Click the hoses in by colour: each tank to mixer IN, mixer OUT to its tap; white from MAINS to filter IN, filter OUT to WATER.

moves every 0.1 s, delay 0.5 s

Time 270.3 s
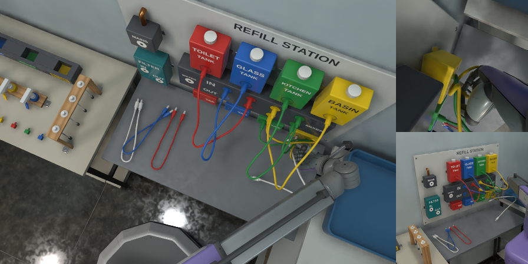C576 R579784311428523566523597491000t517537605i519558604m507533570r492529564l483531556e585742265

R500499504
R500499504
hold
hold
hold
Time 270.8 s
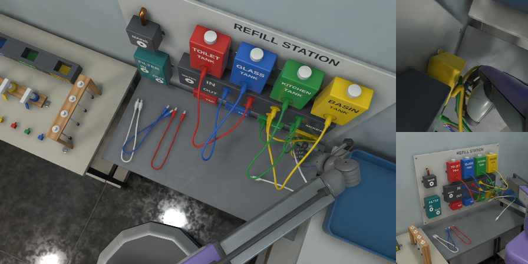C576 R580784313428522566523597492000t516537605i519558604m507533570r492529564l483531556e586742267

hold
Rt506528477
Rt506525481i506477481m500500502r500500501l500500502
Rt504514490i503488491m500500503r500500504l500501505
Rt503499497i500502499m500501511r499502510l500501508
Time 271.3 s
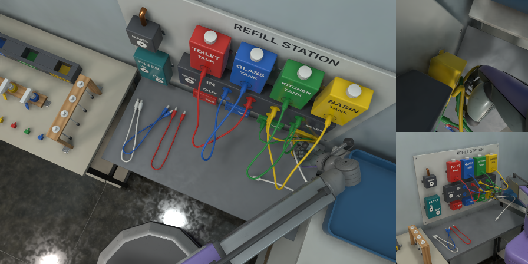C576 R580784313429522566523597492000t516537605i519558604m507533570r492529564l483531556e586742267

Rt502494500i499507501m500502509r499501508l500500508
Rt502492501i499507502l500501507
Rt502493501i499506502m499501503r500501503l500501506
Rt502495500i499504501m499501503r500501503l500501506
Rt502496500r500501503l500502507
R498499500500500500500m500501503l500502507
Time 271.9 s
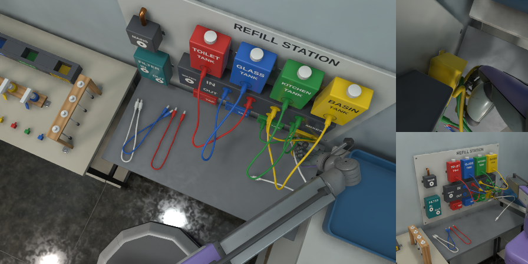C576 R580784314429522566523597492000t516535604i519561604m507533579r491530573l482531564e586742267

R497500500500502500500t501502499i501497498m500501504r500500499l500501501
R496500498500505500500t501508498i502491496m500499500r500499496l501499497
R494500497501507499500t501513495i503487493m500498496
R494500496501507499500t501513495i502488494r500499496l502499496
R495500497501506500500t500506498i500495498m500498496r500499496l502500496
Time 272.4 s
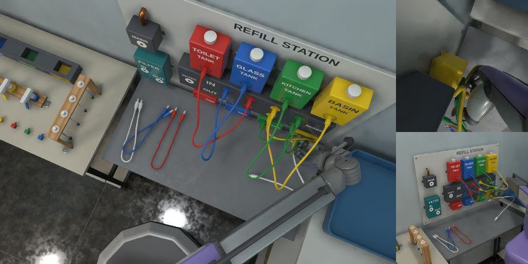C576 R580784314429522566523597492007t518529604i518567605m506535583r491531579l482533572e586742268

R497500497500504500500t500501500i499500501m500499496r500499496l502500496
R497500498t499498501i499502502m500499496r500499496l501499496
Rt499499501i499501502m500500498r500499496
Rm500501502r500500499l500500501
Ri500500501m500502505r500501502l500501504
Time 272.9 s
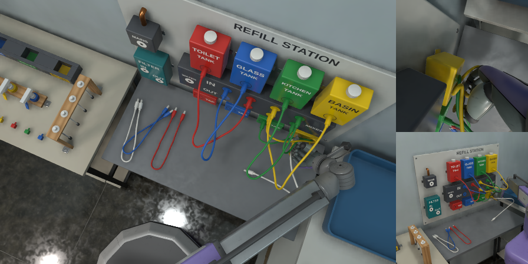C576 R579785314436521574522597491000t518535603i519560602m506533581r492530575l482531567e581743264

Rm500502505r500501503l500501505
Rm500502504r500501503
Rm500501503
Rl500501502
hold
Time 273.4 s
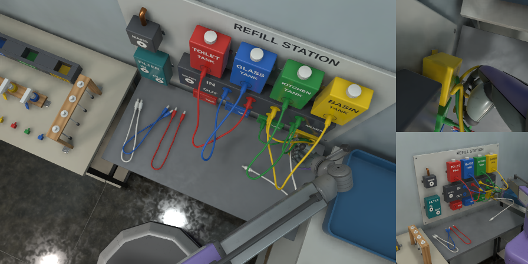C576 R579785313437521575522597491000t517535604i519561604m507533580r492529572l483531564e580743263

hold
hold
hold
hold
hold
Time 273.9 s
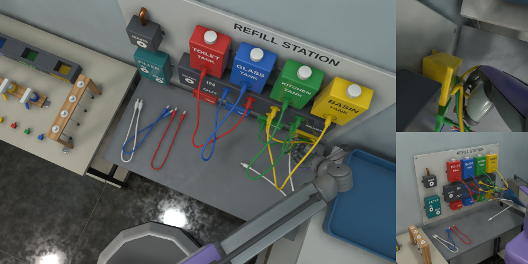C576 R579785313437521575522597491000t517535604i519561604m507535584r492530576l482532568e580743263

hold
hold
hold
hold
hold
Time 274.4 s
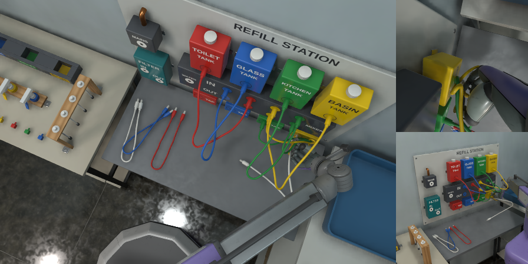C576 R579785313437521575522597491000t517535604i519561604m507535584r492530576l482532568e580743263

hold
Rt500502499i500498499
Rt502511495i502490494m500500499r500500498l501500499
Rt502516491i503485490m500499496r500499497l501499497
R499499501t502516491i503485490m500498496r500499496l501499496
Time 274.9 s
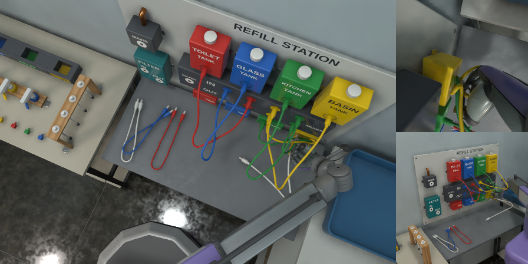C576 R579785313437521575522597491000t517535604i519561604m507535584r492530576l482532568e580743263

R499499503498501500500t503517490i503485490m500498496r500499496l501499496
R500498506497502501500t503518489i503485490m500499496r500499496l501500497
R501498510496502501500i503484490l501500498
R502498512495503502500t504519488i504483489m500500497r500500497l501500498
R502498514495503502500
R502499512496502501500t505520487i504482488m500500497r500500497
R501499511
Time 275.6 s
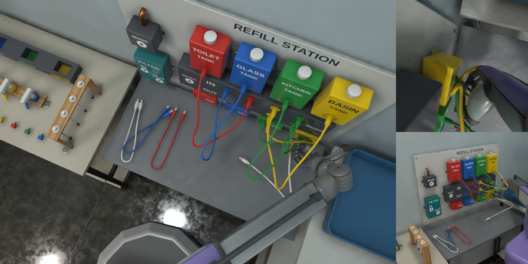C576 R579784313438522575521597489000t516536604i519559603m507533579r492529571l483531563e580742264

R500500509499500500500t506521486i504481486r500500497l501500499
hold
R499501508t508521485i505480485m500499499
R499502508501499499500
R499502506502499499500t508522484i505479484m500500499r499500498
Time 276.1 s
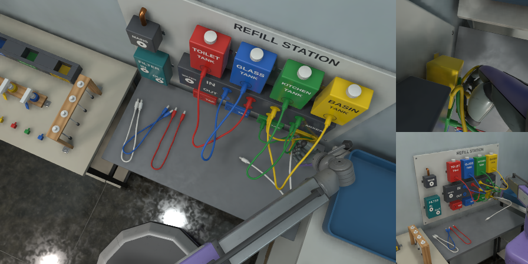C576 R580784315441526576518597482000t513537604i519559604m507533575r492529568l483531561e581741267

R498502504503498499500
R497501501503498499500t508524483i505478483m500500499r499500497l500500499
R495501499503498498500
Rt508525481i506478482m500500498
Rt507526480i505477481r500501498
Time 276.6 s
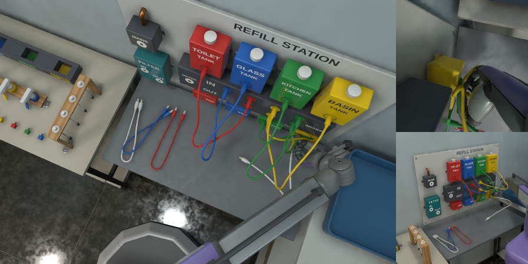C576 R581784315441525577519597483000t513537604i519559603m507533574r492529567l483531559e581741267

R496500501t506527478i505477480l501500500
hold
Rt507528477i506476479m500500499r500500498l501500500
hold
Rt506528477
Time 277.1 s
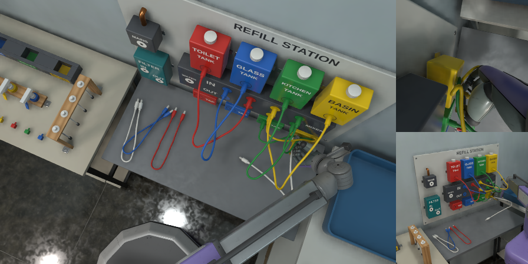C576 R580784315440523577521597488000t515537605i519558603m507533572r492529565l483531558e580742265

Rt505522483i504481485m500500503r499500501l500500502
Rt503508495i501495496m500502508r499500503l500500505
R497500501t502494499i498507501m499502513r499501510l500500510
Rt501491500i498509502m499502511r500501507l500501508
Rt501489501i498510503l500501507
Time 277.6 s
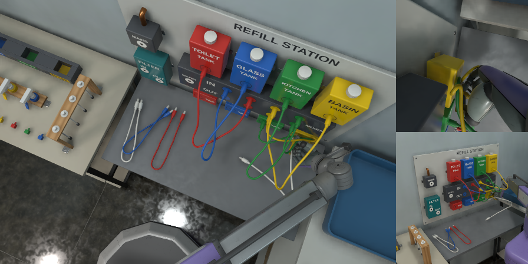C576 R580784315440523577521597488000t515537605i519558603m507533571r492529564l483531557e580742264

Rt502491501i499508502m500501503r500501503l500502505
Ri499505501m500501503r500501504l500502506
Rt502496500r499501504l500502506
R499499500t500501500i500497499m500501501l500501503
R501497499t500508498i501490496m500499497r500500498l501500498
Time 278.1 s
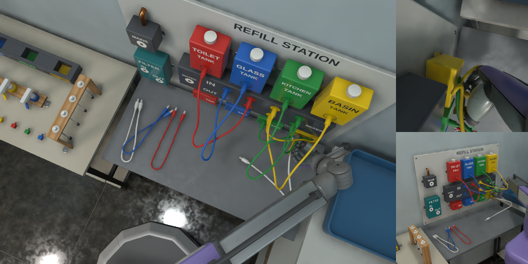C576 R580784315440523577521597488006t516530604i518566605m506535584r492530573l482531566e579742265

R504495497t501515495i503484492m500498496r500499496l502499496
R506492495t502516494i503485492m500498496
R506489494t502509497i502492496m500498496r500499496l502500496
R504485493t501502501i500499501m500498496r500499496l502499496
R503482492t500498503i499502504m500499496r500499496
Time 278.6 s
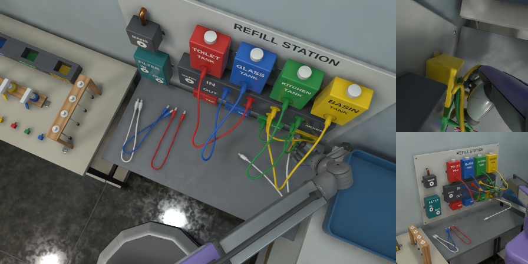C576 R580784315440523577521597488008t517528603i518567605m506536586r491531578l481532571e580742264

R502481491t499495504i498504504m501499496r500499496l501499496
R501481488t499496503i499503503r500499496l501500498
R500482484t500498502i500501501m500501501r500501499l500501501
R499481479m499502504r500501502l500501504
R498482476m499502505r500501504l500501506
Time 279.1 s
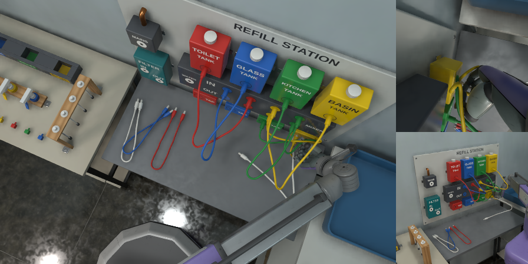C576 R582779312440523577521597488000t518541600i520556601m506533579r492529572l483531564e582737262

R498485474m500502505
R497487473t500497501i499502501m500501505r499501503l500500504
R497490471t500493502i499505501m500501503r499501503l500501502
R497493470t501488501i499508502m500501503l500501502
R497496476t501486500i499508501m500501502l500501502
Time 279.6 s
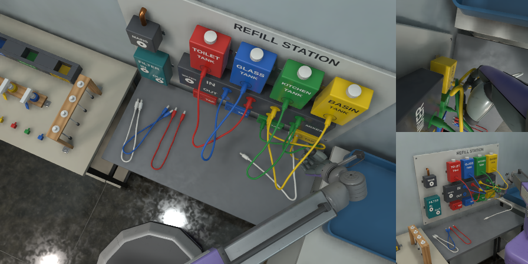C576 R583770303440523577521597487000t517539603i519558603m506534581r492530573l483531565e581729254

R498498483t500493500r500500501l500501502
R498499491t499499500l500501502
Rt500503500
hold
hold
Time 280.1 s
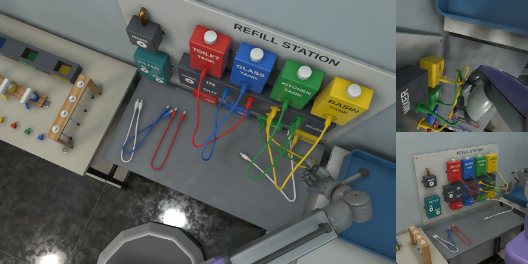C576 R581766289440523577521597488007t518528604i518565605m507536586r491531578l482532569e579726242

hold
hold
hold
hold
hold
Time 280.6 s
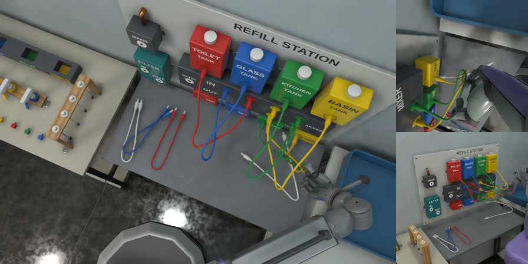C576 R581766287440523577521597488009t518528604i518568605m506536587r491531579l482532570e579726240

hold
hold
hold
hold
hold
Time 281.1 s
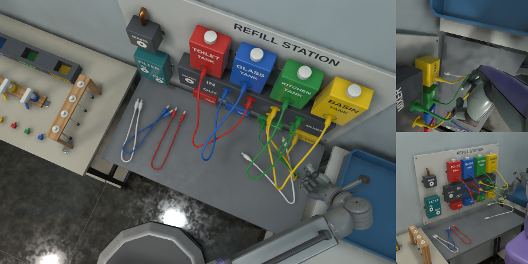C576 R581766287440523577521597488009t518528604i518568605m506536587r491531579l482532570e579726240

hold
hold
hold
hold
hold
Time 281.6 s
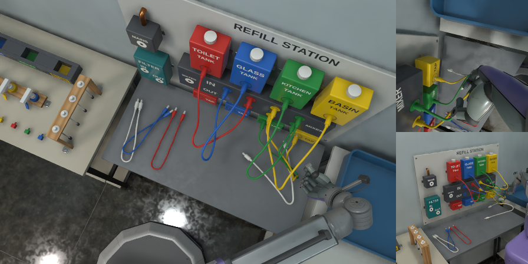C576 R581766287440523577521597488009t518528604i518568605m506536587r491531579l482532570e579726240

hold
hold
hold
R500500505500499500500i500499500
R502501513500498500500t499501499i500498499r500500499
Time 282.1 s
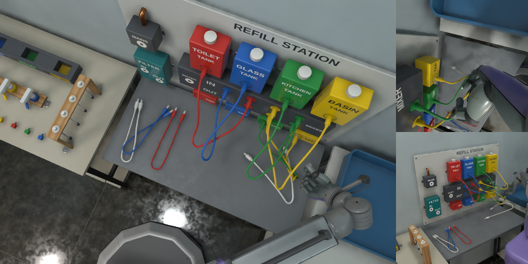C576 R581766287440523577521597488009t518528604i518568605m506536587r491531579l482532570e579726240

R504503523500496500500t500505498i501495498m500499497r500499497l501499498
R505505531500495500500t500501500i500499500m500501500r500500499l500500501
R506507535501494500500i500501501m500501501
R505509533501495500500
R503515525501496500500
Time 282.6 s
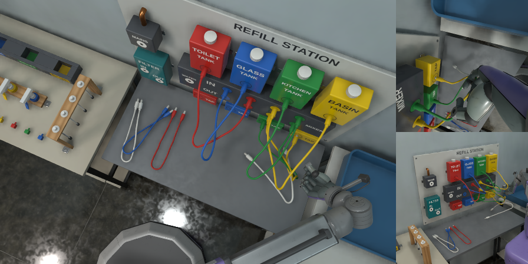C576 R581766289439523576521597488008t518528604i518567605m506536587r491531579l482532570e580726242

R500521517
R497525511
R495527508
R492522506
R488517504
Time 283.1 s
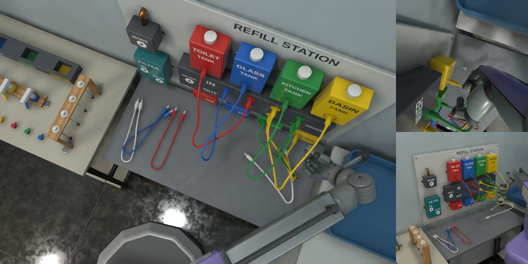C576 R584771305432522570522597491007t518530604i518566605m507537587r491531578l481532570e587730258

R487510504
R487506504
R490503503
R493502502
hold
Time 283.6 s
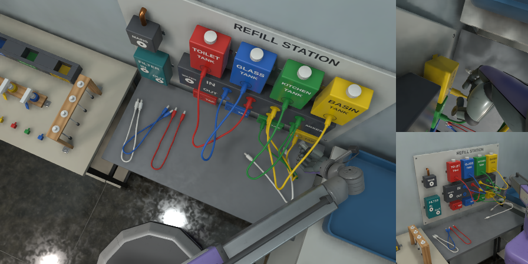C576 R581783309432522570522597491007t518530604i518566605m507537587r491531578l481532570e585741262

R498499500
hold
hold
hold
Rt500503500i500497500
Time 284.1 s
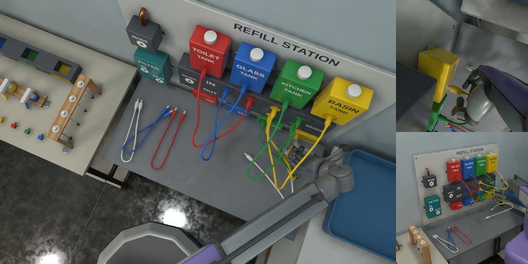C576 R577785311432522570522597491007t518530604i518566605m507537587r491531578l481532570e581743263

Rt499505500i500495499
Rt500505500
Rt500503500i501495499
Ri501495499
Rt500501500
Rt500502500i500498500
Rt500503500i500501500
Rt500504500
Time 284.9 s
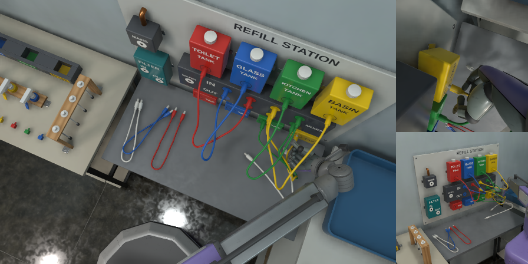C576 R577785311432522570522597491000t518534604i518561604m507537587r491531578l481532570e581743263

Rt500504500
Rt501508495i502490494m500499498r500500498l501500499
Rt502513490i503483489m500498496r500499496l502499496
R500499500t502511492i503486492m500498496
R502498500t502513491i502487492m500498496r500499496l502500496
R503498502t502515490i503486491m500498496r500499496l502500496
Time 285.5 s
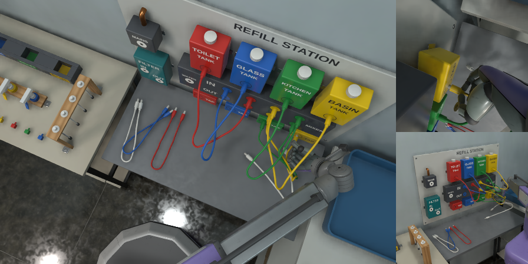C576 R577785311432522570522597491000t518538604i519560604m507537587r491531578l481532570e581743263

R504498506t503518487i504484488m500498496r500499496
R504498509t504521485i505482486m500499496r500499496l501499496
R504498510t505523482i505480483m500499496r500499496l500499496
R504497511t506525479i506478481m500499496r500499496
Rt507526478i506477480m500499496r500499496l500500497
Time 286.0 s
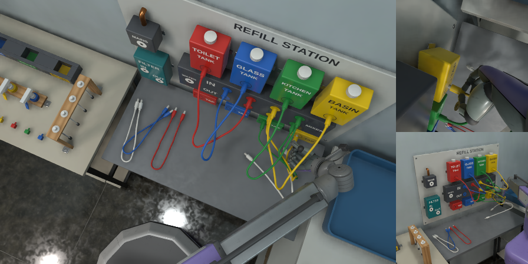C576 R577785311432522570522597491000t517538604i519556603m507534582r491530574l483531565e581743263

R502497508500499499500m500499496r500500496
Rm500500496r500500496l501501498
hold
Rm500500497r500500497
R502499507
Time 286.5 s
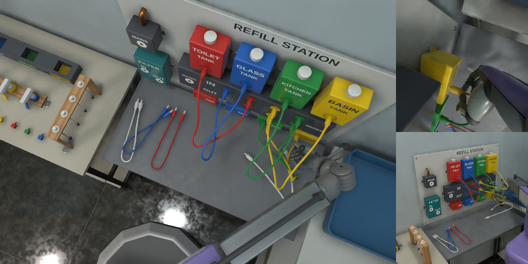C576 R578785312432522570521597490000t515539604i519556602m507532576r492529569l483530559e582743265

R502500507
R502501506
R501500505
R501500502
R499499499
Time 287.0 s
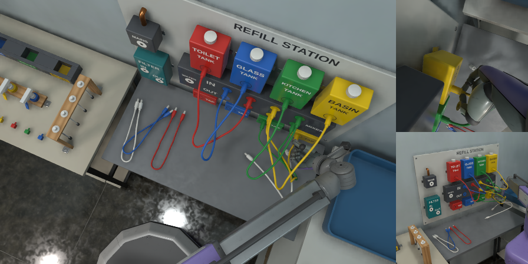C576 R578785312432523570522597490000t515540604i519556602m507532571r492528566l484531557e582743265

R499498498
hold
hold
R499498499t505524480i505480483m500501501l500500502
Rt503513490i502490493m500502505r500500503l500501504
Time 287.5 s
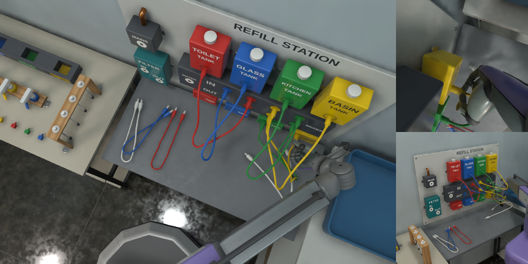C576 R578785312432523570522597490000t515539604i519556602m507532570r492528565l484531556e582743264

Rt502496498i499505501m499503513r500502510l500501512
Rt501490501i498510502m500502509r500502508l500500509
Rt500489500i498511503m500503509
Rt500492501i498509502m500501503r499501503l499500502
Rt500497500i499503501m500501503r499501503l499500502
Rt501500500i500499500m499501502l499500502
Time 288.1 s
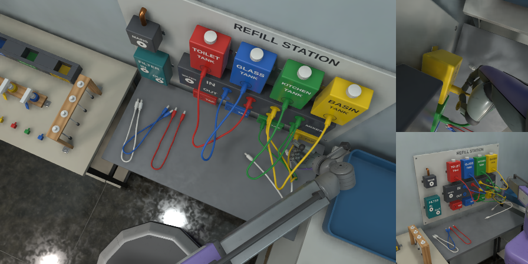C576 R578785312432522570522597490000t516539604i520556602m507533573r492528567l483532558e582742264

R501499499m500501502l500501504
R503499497m500500502
R506497495m500500502
R509495492
R511489490
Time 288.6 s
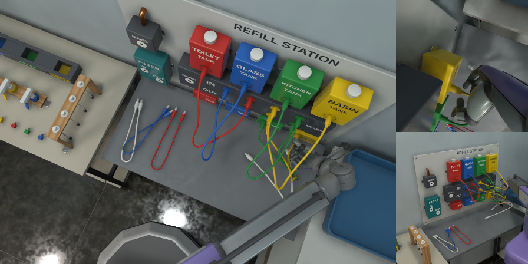C576 R578785312432522570522597491008t517528604i518567605m506536585r491531577l482531568e582742264

R512483489
R510475488
R507468486
R502466480
R499465473500499498500
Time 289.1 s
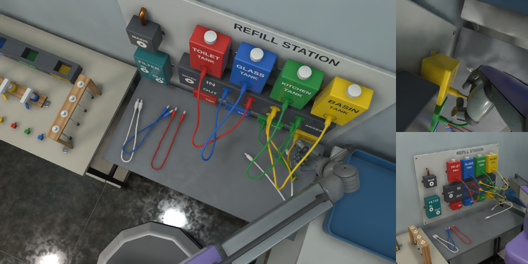C576 R582783309432522570522597491007t518529604i518566605m506536587r491532578l482532570e585741262

R495471464501497496500
R491477455501494493500
R485487448501491489500
R481494445502488485500
R476501445502485481500
